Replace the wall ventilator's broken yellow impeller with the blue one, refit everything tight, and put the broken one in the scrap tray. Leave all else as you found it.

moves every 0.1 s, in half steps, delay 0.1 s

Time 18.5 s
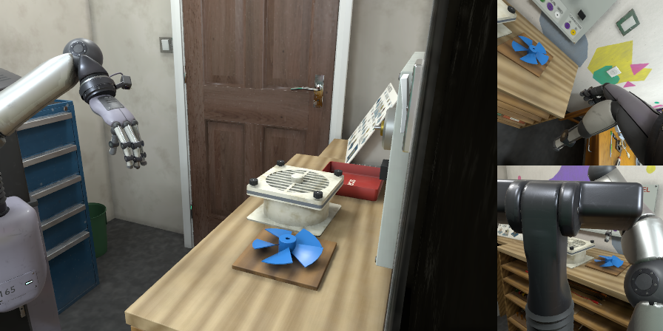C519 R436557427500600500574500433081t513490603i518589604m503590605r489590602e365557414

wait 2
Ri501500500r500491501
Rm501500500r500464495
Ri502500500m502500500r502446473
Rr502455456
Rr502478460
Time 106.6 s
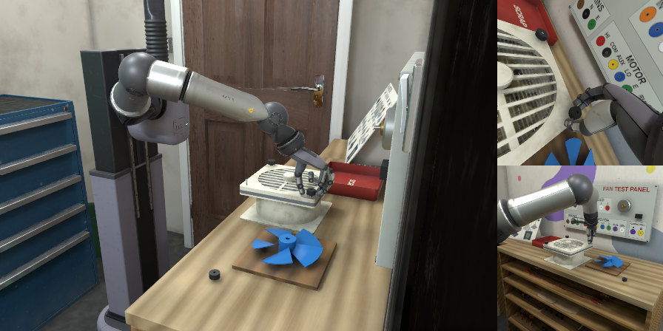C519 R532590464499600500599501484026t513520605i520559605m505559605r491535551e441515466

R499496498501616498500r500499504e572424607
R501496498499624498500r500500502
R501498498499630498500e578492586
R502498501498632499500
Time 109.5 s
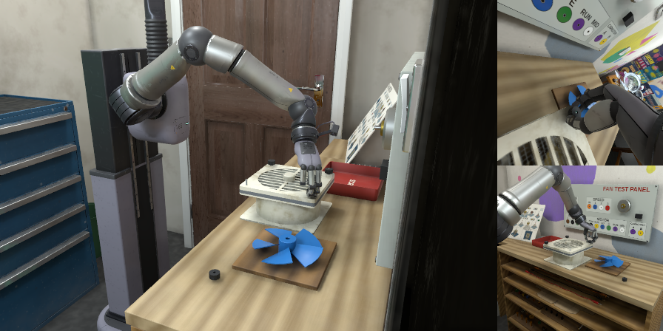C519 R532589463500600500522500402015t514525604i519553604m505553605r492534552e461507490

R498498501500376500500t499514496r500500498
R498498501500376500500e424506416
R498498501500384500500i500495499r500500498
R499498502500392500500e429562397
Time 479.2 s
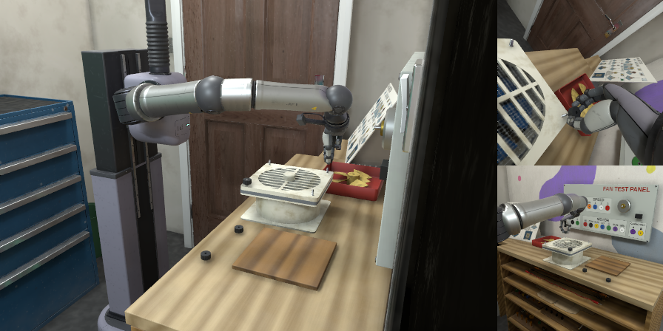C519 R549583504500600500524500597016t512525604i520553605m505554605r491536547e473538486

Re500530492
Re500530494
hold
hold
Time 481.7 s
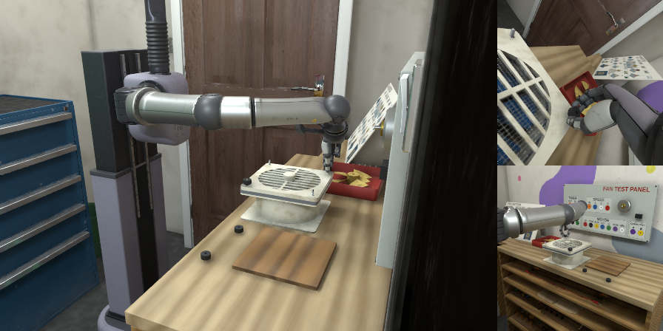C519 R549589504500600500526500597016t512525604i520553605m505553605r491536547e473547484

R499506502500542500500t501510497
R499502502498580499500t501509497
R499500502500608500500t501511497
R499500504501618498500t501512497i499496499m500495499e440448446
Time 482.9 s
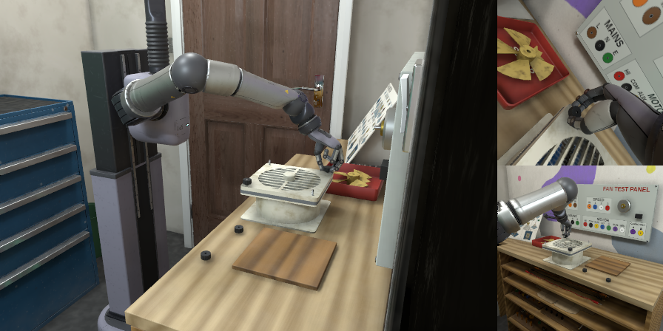C519 R549589504500600500589500454015t511526604i520553605m505553605r491536547e464522481

R500500500500630500500t503512496e562504590
R500500500498630499500
R499500502498628499500
R499500502500626500500e559556595
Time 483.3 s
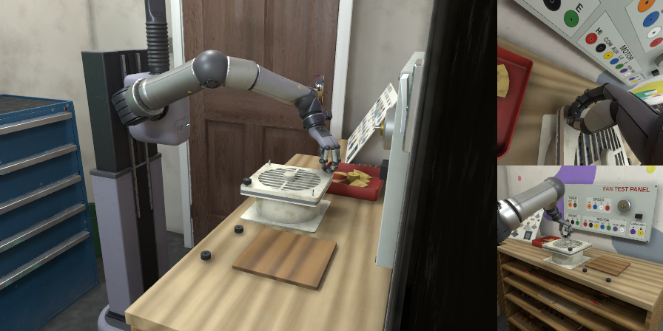C519 R550589504500600500530500405015t512525604i520552605m505552605r491536547e475524498

R499500502500614500500
R499500502502602501500
R497500503500570500500
Rt504514496
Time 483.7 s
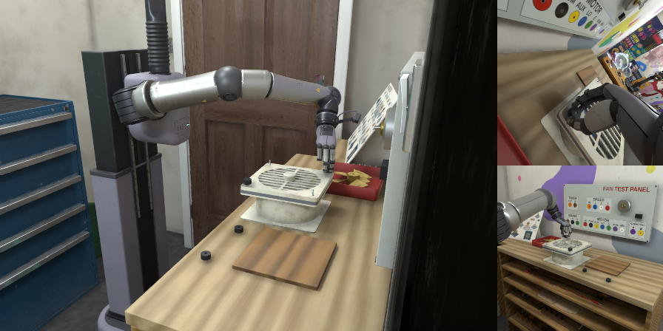C519 R550589504500600500467500405015t511525604i520552605m505553605r491536547e483536513

hold
Rt503509498i499497499m500496499
Rt501508498
Rt500507498i499497499m500497499
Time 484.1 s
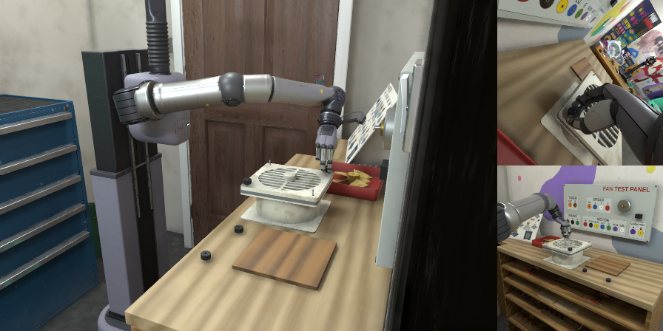C519 R549589504500600500463500407015t513525604i520554605m505553605r491536547e483538515

R499500502502492501500t500503499i500498499m500499499
R499500502502482501500t500499500i501500500m500501500
R499500502500452500500t500498500i500502500m500502500e482458447
R500500500500422500500t500497500i500503500m500503500
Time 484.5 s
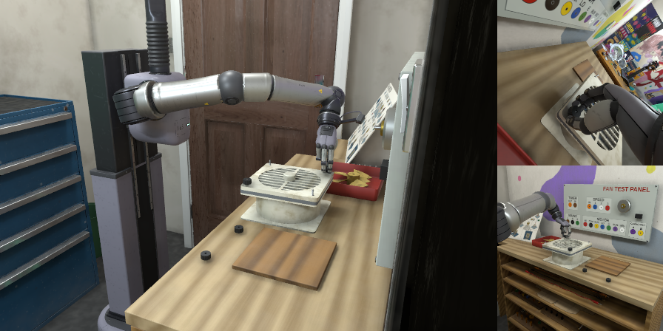C519 R550590504500600500474500403018t513524604i521555605m505554605r491536547e482534511

R499498502500396500500t500497500i500504500m500504500
R498498501500384500500t500497500i500503500e447438408
R495498503500378500500r500499503
R495498505502378501500m500501500r500498505e439472406
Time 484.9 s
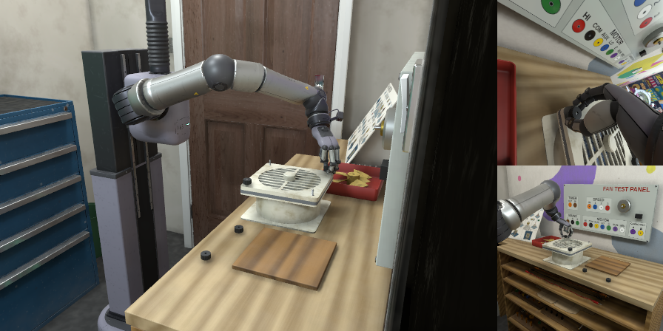C519 R550590504500600500541500409025t513521604i520558605m505558605r491536547e474523495

R497498503502378501500r500498506
R497498503500378500500t499499500m500501500r500499505
R499498504500378500500r500500504e447520421
R499498504500380500500
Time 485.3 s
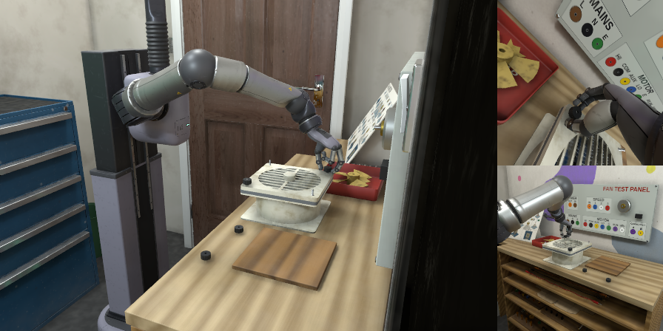C519 R549590504499600500593501463026t513520604i520558605m505559605r491534554e463522480

R499498502501388498500
R500498500501396498500e478560452
R500498500501400498500
R500500500500400500500
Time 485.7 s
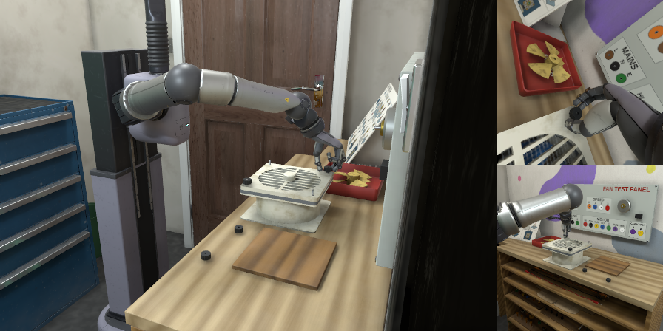C519 R549590504499600500596501528026t512520604i520559605m505559605r491534555e459532471

R500500500499394498500
R499500502499388498500
R499498504501384498500e560556552
R499498504500386500500
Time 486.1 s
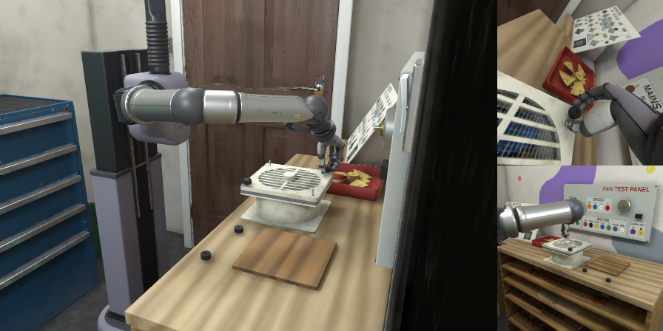C519 R549590504500600499558501581026t512520604i520559605m505559605r491534555e465544474

R498498506502416499500
R498498506501454498500
hold
hold
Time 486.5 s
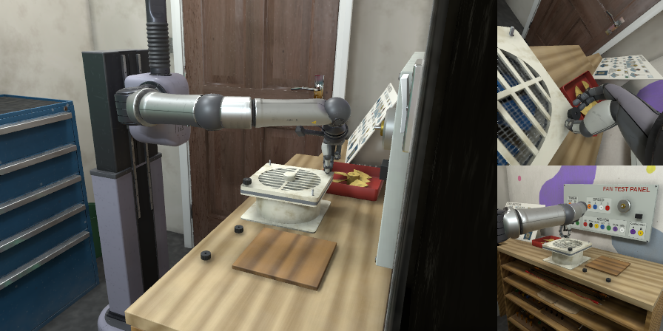C519 R550590505501600501524499597027t512520604i520559605m505559605r491534555e473547484

hold
hold
hold
R498498501500502500500t500504500i500496500m500496500
hold
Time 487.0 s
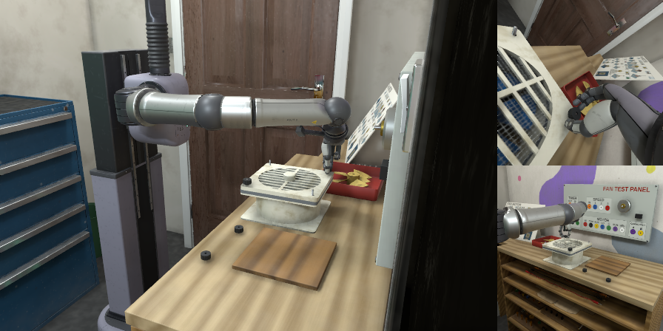C519 R549590504500600500524500597026t512520604i520558605m505559605r491534555e473547484

R500498500500504500500t500504500i500496500m500496500
R499498502500510500500t500499500i500496500m500496500
R499498502498544499500i500496500m500496500
R499498502498582499500t500501500i499500500m500501500e439480427
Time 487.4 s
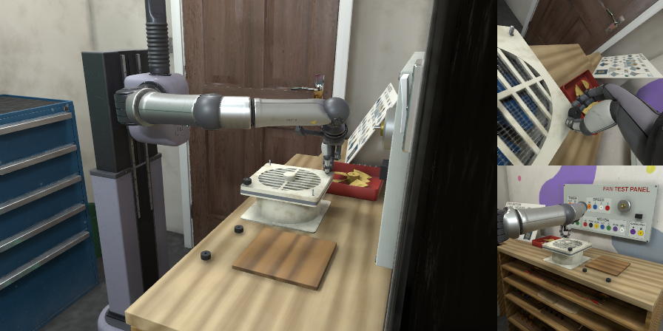C519 R550590504500600500533500594019t512521604i520553605m505553605r491534555e471546481

R498498501500608500500t501508498i499498499m500498499r500500499
R497496503502616499500t501514497i499496498m500496498r500500498
R499498504502612499500t501514496i499494498m500494498e456434473
R499498504502608499500m500494498r500500498
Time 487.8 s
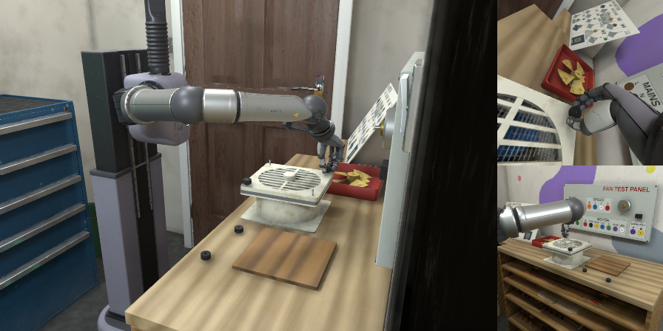C519 R549590504499600499585501552016t512525604i520553605m505554605r491534554e460537471

R499496504502604499500t502512497i499494499m499493498r500500498e493424519
R499496504502604499500r500500498
R499498504501610498500t503511497i499494498m499493497r500500498
R499498504501618498500i499493498m500493497r500500498e536450566
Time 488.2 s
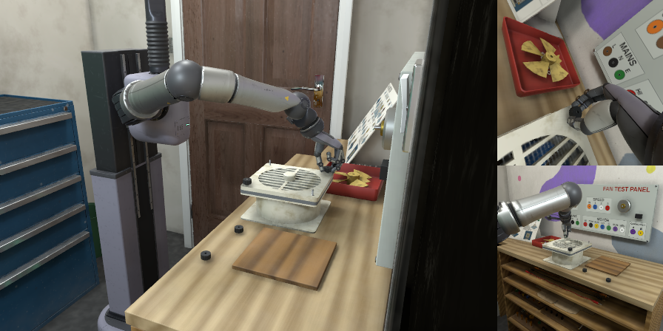C519 R549590504499600500600501490015t511526604i520553605m505554605r491534551e460524476

R499498502501624498500
R499496502500628500500r500501498
R499496502498630499500e560506589
R499498502498628499500
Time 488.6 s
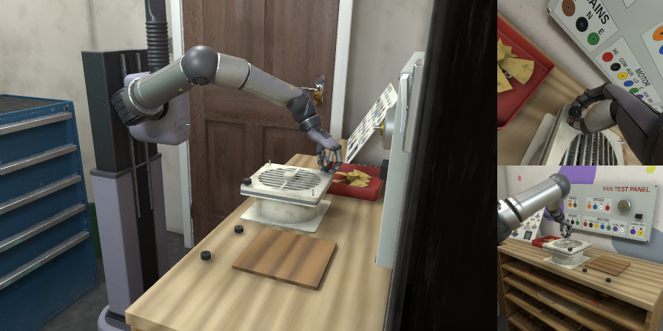C519 R550590504500600500564500423015t512525604i520552605m505553605r491535549e469520491

R499498502498628499500t503512497r500501498
R498496501500626500500
R497496503500614500500
R499498504500600500500
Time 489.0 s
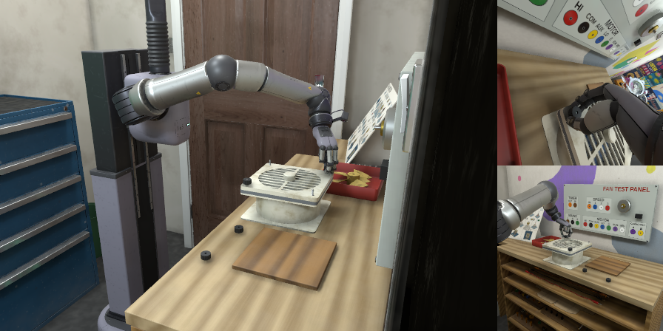C519 R550590504500600500492500400015t512525604i520552605m505553605r491536547e480529507

R497498503498568499500
hold
R498496501500510500500
hold
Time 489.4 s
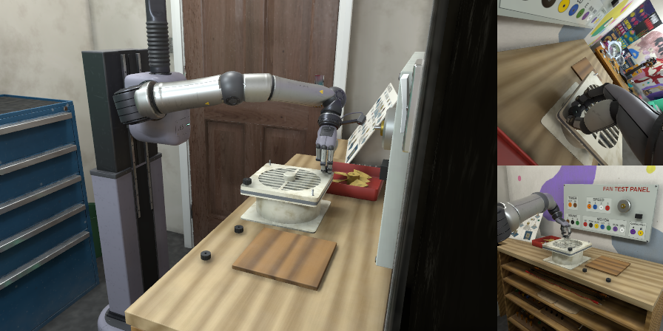C519 R550590504500600500463500407015t513526604i520553605m505553605r491536547e483537516

hold
hold
R498498501500490500500t501510497i498494498m500495498
R498498501500476500500t500504499i499497499m500498499e490474468
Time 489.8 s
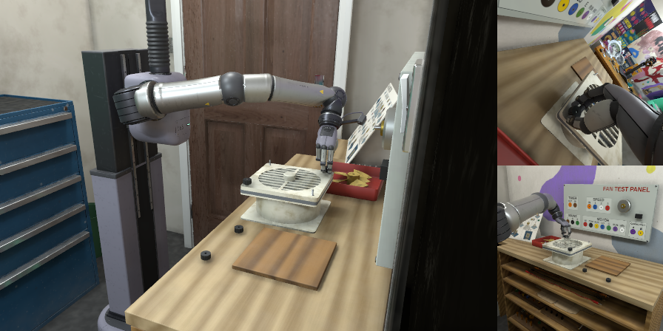C519 R550590504500600500464500407015t513525604i520553605m505553605r491536547e483537515

R499498502501446498500t500499500i500501500m500501500
R499498502501416498500t500498500i501502500m500502500e465432424
R498498501501392498500t500497500i500503500m500503500
R498498501500382500500t500496500i500504500m500504500e444438410
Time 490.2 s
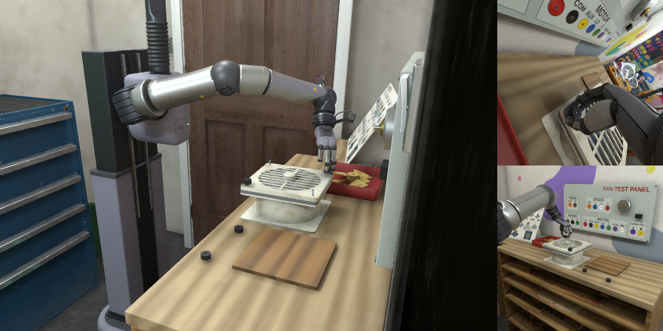C519 R550590504500600500508500400020t513523604i521555605m505555605r491536547e478526504

R497498503500378500500
R496498505500376500500i500503500m500502500e442474409
R496498505500376500500r500499504
R497498503500378500500
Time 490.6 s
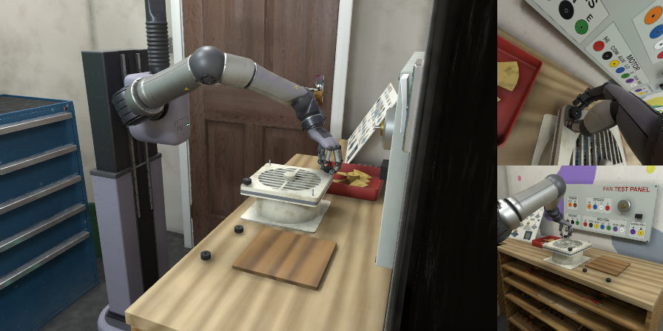C519 R550590504500600500575500434026t513520604i520559605m505558605r491536548e467520488

R498498501500380500500m500501500r500499504e450524420
R499498502500382500500r500499504
R500498500501390498500t499499500r500499504
R500498500501398498500e482564453
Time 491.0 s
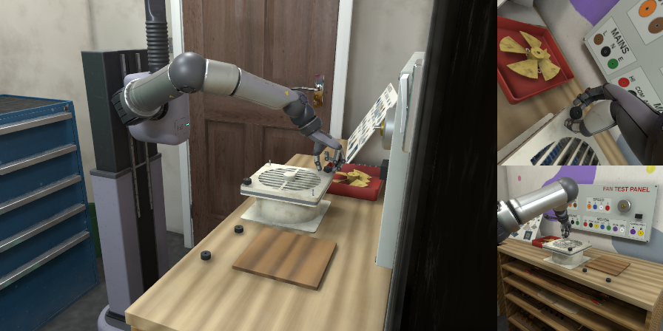C519 R549590504499600500600501501027t513520604i520560605m505559605r491534553e460525475

R500498500501402498500
R500500500498400499500
R500500500498394499500
R499500502500386500500e546572529
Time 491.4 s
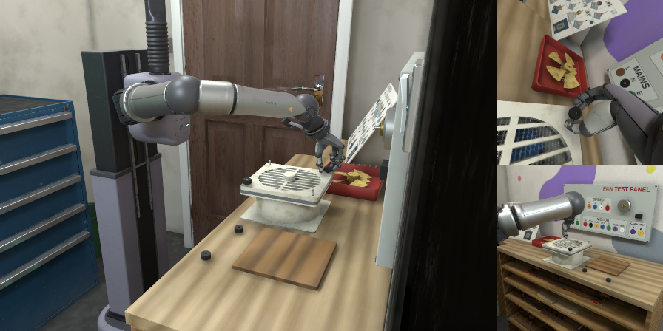C519 R549590504499600499581501559028t512519604i520560605m505559605r491534555e461538471

R499498504501384498500
R498500506501390498500
R498498506501424498500
R496498505501460498500
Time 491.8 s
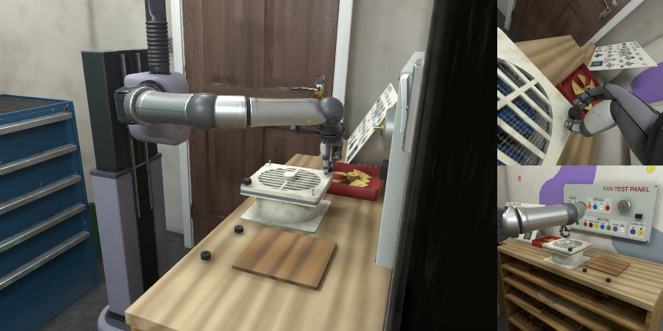C519 R550590504500600500529500596028t512519604i520560605m505559605r491534555e472546482

R498498501500488500500
hold
hold
hold
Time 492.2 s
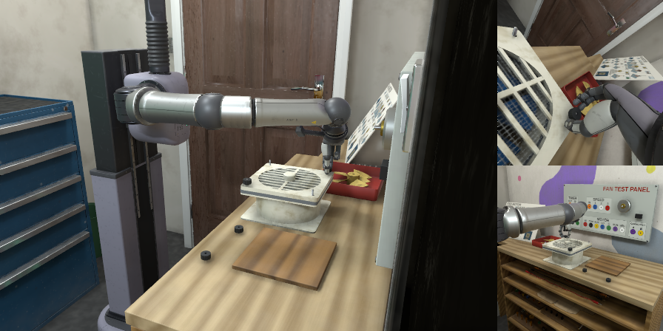C519 R549590504500600501524499597028t512519604i520560605m505559605r491534555e473546484

Rt500504500i500495500m500496500
R498498501498502499500t500505500i500494500
R499498502498504499500m500496500
R500498500500510500500t500499500i500495500m500496500
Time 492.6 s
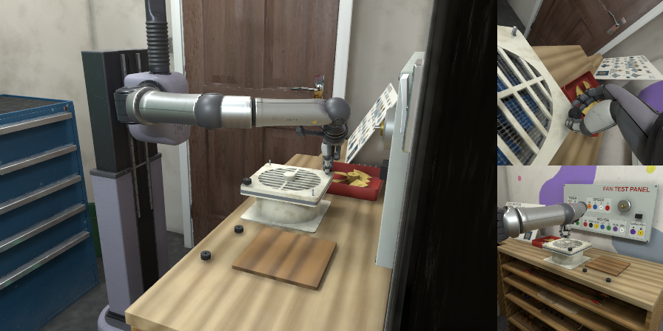C519 R549590504500600500525500597020t512522605i520554606m505556605r491534555e473546484

R499498502500544500500t500499500m500496500
R499498502500582500500t500502500i499499500m501500500e439482427
R498498501501608498500t501507499i499498499m500499499
R498496501501616498500t501511497i499496498m500498498r500500497
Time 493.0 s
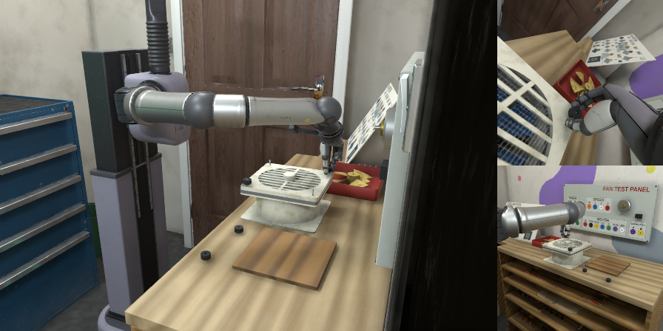C519 R550590504500600499562501579018t512523605i520553606m505554605r491534555e465543474

R497496503502614499500t501512497i499494498m500495498e457428476
R498496506502608499500t501512496i499492497
R498496506503602497500r500500498e492418523
R499496504502602499500t502512497i499492498m499494498r500500498
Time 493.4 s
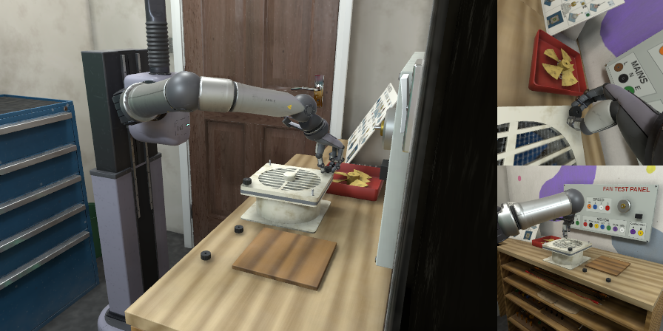C519 R549590504500600499597501523015t511525604i520552605m506554605r491534552e459529473

R499496504502608499500t503512497m499493498r500500498e522434556
R499496504500618500500r500500498
R499496502498624499500e546466579
R499496502498628499500i498492497m500493497r500501498
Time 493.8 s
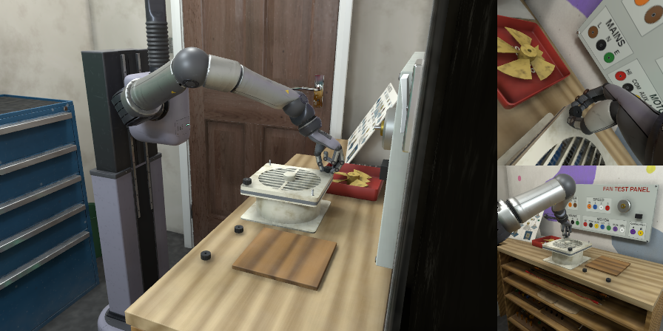C519 R549590504499600500589501455015t512526604i521552606m505553605r491534549e464519484

R499496502499630498500
R499496504499630498500t502508498i498494498m500496498r500501498e562524592
R499496504500628500500m500497499
R499496504500626500500r500501499
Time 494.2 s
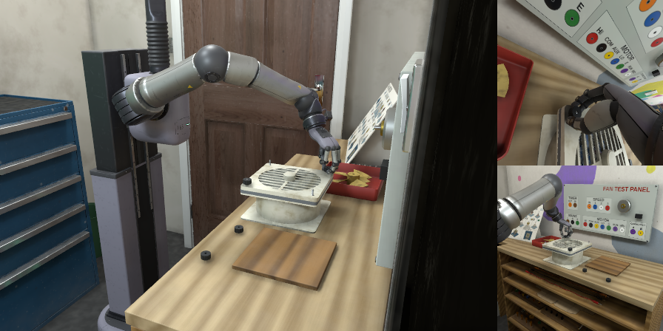C519 R550590504500600500530500405015t512524604i520552605m505553605r491535547e475522500

R497496503500614500500t502510497m500496498
R497496503498600499500t503513496i499493498m500495498
R497496503500568500500
R497496503500536500500
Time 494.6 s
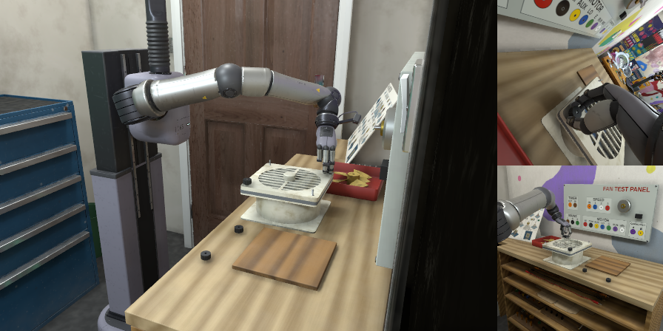C519 R550590504500600500468500405015t513525604i520552606m505553605r491536547e483535514

Rt502510497
Rt502512497i498491497m500494498
Rt501508498i498493498m500496498
Rt501506498i499494498
R498496501500492500500t500503499i500498499m500499499
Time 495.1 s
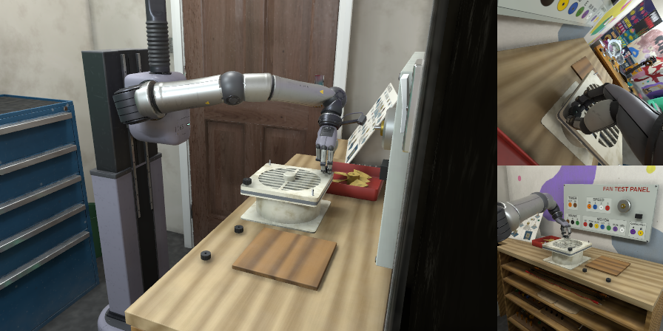C519 R550590504500600500463500407015t513525604i520553606m505553605r491536547e483537516

R498496501500480500500t500500499i501500500m500501500e492478475
R499496502498452499500t500499500i500502500m500502500
R499498502501424498500t500497500i500503500m500503500
R498498501501400498500t500496500i499504500m500504500e456424419
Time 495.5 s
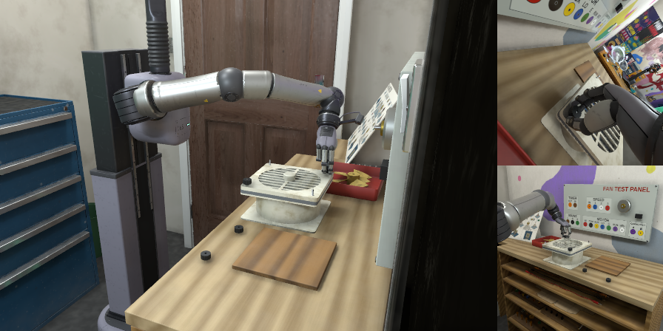C519 R550590504500600500480500402018t513524604i521554606m505555605r491536547e481529510

R498498501500386500500
R497498503500378500500i500504500r500499502
R497498503500376500500r500498505e442464411
R495498503500376500500i500501500r500498506
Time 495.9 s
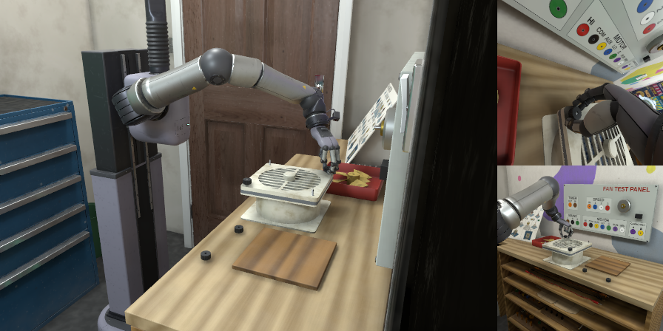C519 R550590504500600500549500413026t513520604i520559606m505558605r491535548e471519494

R497498503500376500500r500499505
R497500503500378500500t500499501r500500504e449520415
R499498504500382500500
R499500502500390500500m500501501
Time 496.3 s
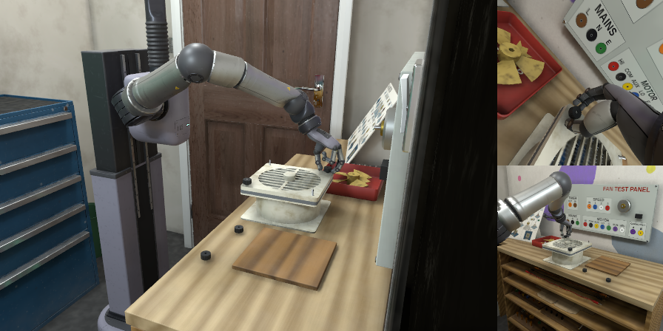C519 R549590504500600500596500471027t513520604i520559606m505558605r491534554e461521479

R502498501501398498500e480566445
R500498500501402498500
R500498500500402500500
R500498500498396499500
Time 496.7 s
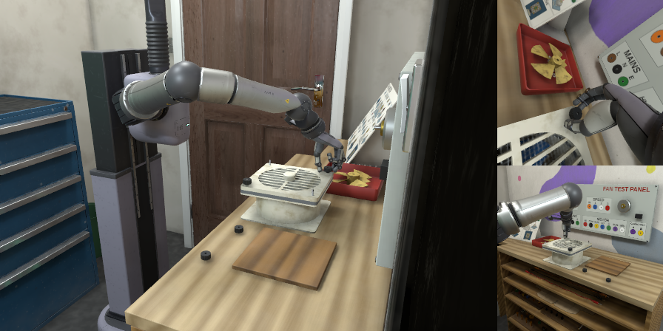C519 R549590504500600500594500533028t513519605i520559606m505559606r491534555e459533471

R499500502498388499500
R499500502501384498500e558564545
R499500504501384498500
R498498506502412499500
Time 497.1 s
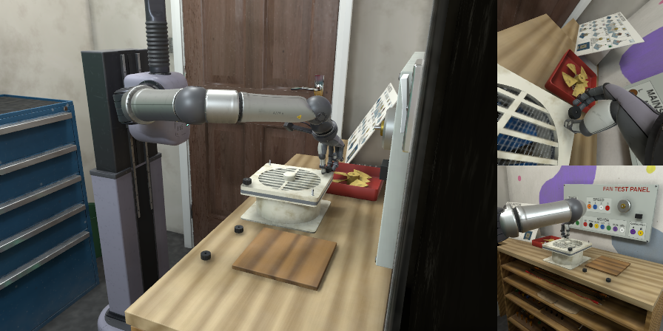C519 R550590504500600500553501585028t513519605i520559606m505559606r491534555e468545478

R496498505501450498500
hold
hold
hold
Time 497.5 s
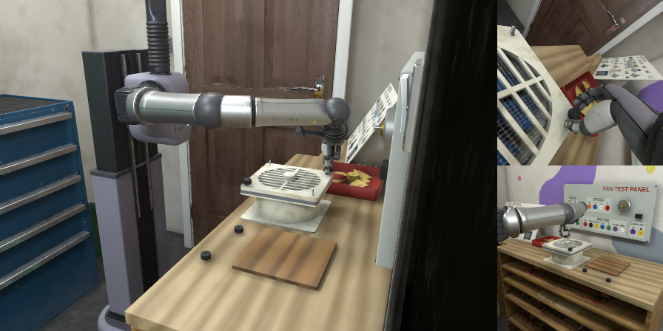C519 R549590504501600501524499597028t513519605i520559606m505559606r491534555e473546484

hold
hold
Rt500506500i500494500m500494500
R499498502500502500500
R499498502500504500500t500506500i500493500m500494500
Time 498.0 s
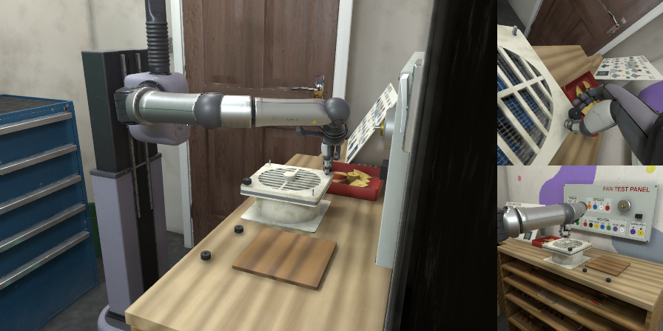C519 R549590504501600500524500597023t513521605i520556606m505557606r491534555e473546484

R499498502500510500500t500502499i500498499m500498499
R499498502498544499500t500506498i499497499m500497498
R499498502498582499500t501512496i499496498m500495497r500500498e441478430
R498496501500608500500t501515495i499494498m500494497
